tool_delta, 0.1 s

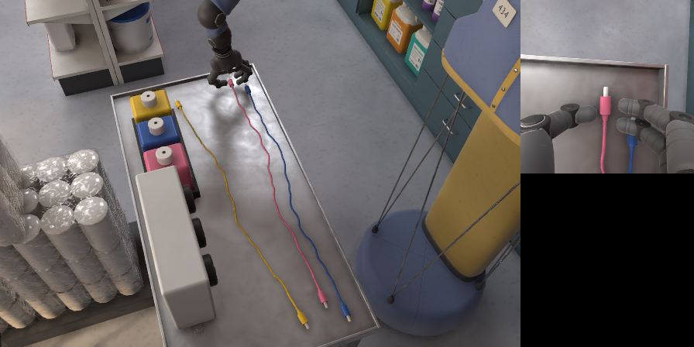R -107 1255 1323, 9 97 22, 95 -15 28, 28, tips 0 -26 159, 15 25 160, -15 25 160. Camera 1275, 0 81 58, 100 0 0

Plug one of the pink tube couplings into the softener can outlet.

R498498508501500500501t500500500i500500499m500500499
